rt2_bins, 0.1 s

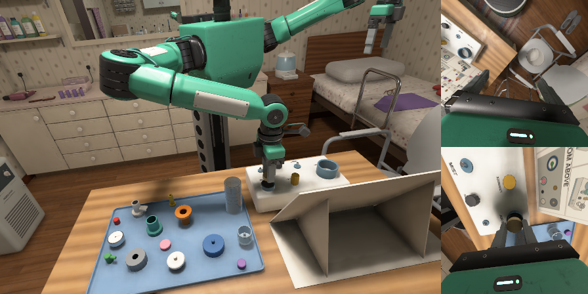R 567 -270 126, 0 0 -100, 87 -50 0, 34. L 597 212 414, 0 0 -100, 0 100 0, 110. Base. Camera 927 -697 579, -69 49 -53, 62 78 -8

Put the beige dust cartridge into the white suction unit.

0 128 128 126 128 128 128 184 128 128 128 128 128 128 0 128 128 128
